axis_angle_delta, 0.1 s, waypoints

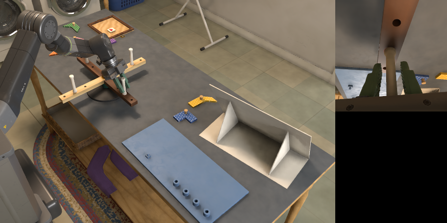R 248 -638 114, -48 -13 -87, 27 -96 0, 29. Camera -813 -10 1128, 56 -46 -69, -64 -77 0

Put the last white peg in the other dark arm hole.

position: 0.0 0.0 0.1; rotation: -0.33 0.07 0.94 0.3; gripper: 3.8
